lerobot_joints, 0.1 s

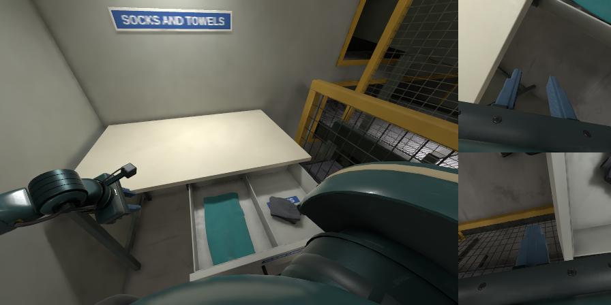R joints 54 140 -109 140 -103 45 -70, 48 -451 843, -5 3 -100, 94 -34 -6, 0. L joints 86 33 -95 109 -116 61 -11, 489 32 915, 38 -31 -87, -92 0 -40, 38. Torso joints 374. Base. Head -35 38. Camera 99 -49 1315, 65 -45 -61, -57 -82 0
{"right_j1.pos": 54.3, "right_j2.pos": 140.3, "right_j3.pos": -109.0, "right_j4.pos": 139.6, "right_j5.pos": -103.3, "right_j6.pos": 45.3, "right_j7.pos": -70.2, "right_grip.pos": 0, "left_j1.pos": 85.9, "left_j2.pos": 33.2, "left_j3.pos": -95.2, "left_j4.pos": 109.0, "left_j5.pos": -115.5, "left_j6.pos": 61.2, "left_j7.pos": -11.4, "left_grip.pos": 34, "t1.pos": 374.2, "forward.pos": 0.0, "left.pos": 0.0, "turn_left.pos": 0.0, "pan.pos": -34.9, "tilt.pos": 38.0}

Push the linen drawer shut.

{"right_j1.pos": 56.0, "right_j2.pos": 135.2, "right_j3.pos": -117.6, "right_j4.pos": 136.7, "right_j5.pos": -112.9, "right_j6.pos": 39.5, "right_j7.pos": -63.7, "right_grip.pos": 0, "left_j1.pos": 85.9, "left_j2.pos": 33.2, "left_j3.pos": -95.3, "left_j4.pos": 109.1, "left_j5.pos": -115.7, "left_j6.pos": 61.1, "left_j7.pos": -11.3, "left_grip.pos": 34, "t1.pos": 374.9, "forward.pos": 0.0, "left.pos": 0.0, "turn_left.pos": 0.0, "pan.pos": -34.9, "tilt.pos": 38.0}
